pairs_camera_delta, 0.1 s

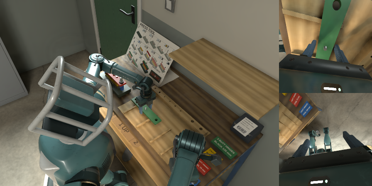R 136 278 736, 0 71 71, 14 70 -70, 110. L 37 98 1350, 1 71 71, 81 -42 42, 61. Base. Camera 1055, 0 -70 -71

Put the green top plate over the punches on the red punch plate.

R: position x=+0 y=+0 z=+0 | L: position x=+0 y=+0 z=+0 grip=-25 | base forward=+0 left=+0 turn_left=+0.0
